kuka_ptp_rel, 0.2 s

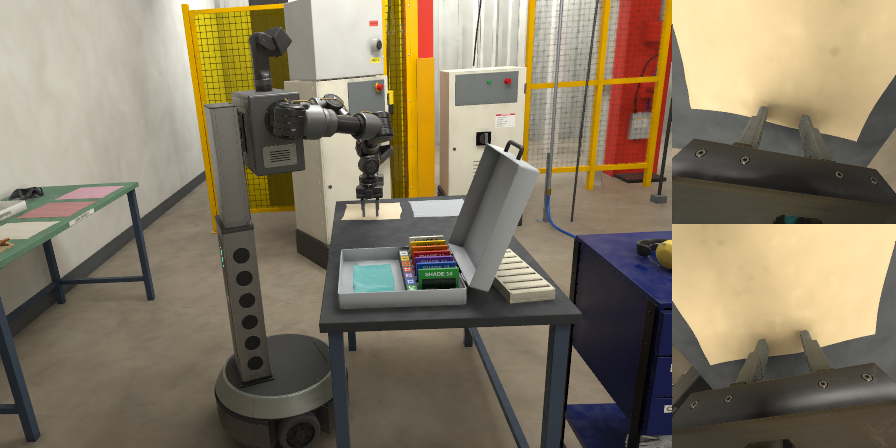R joints 82 -13 -117 72 -64 -1 113, 468 58 21, 0 0 -100, 90 -44 0, 45. L joints 88 22 -127 81 -52 4 35, 558 244 21, 0 0 -100, -90 44 0, 45. Torso joints 792. Base. Camera -343 -1876 662, 30 90 -31, 94 -34 -6

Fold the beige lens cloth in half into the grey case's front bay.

R: PTP_REL {A1 -0.67, A2 -0.30, A3 -0.41, A4 -1.17, A5 0.38, A6 -0.02, A7 -0.69}
L: PTP_REL {A1 -0.67, A2 -0.14, A3 -0.07, A4 -0.61, A5 0.37, A6 -0.19, A7 -0.32}
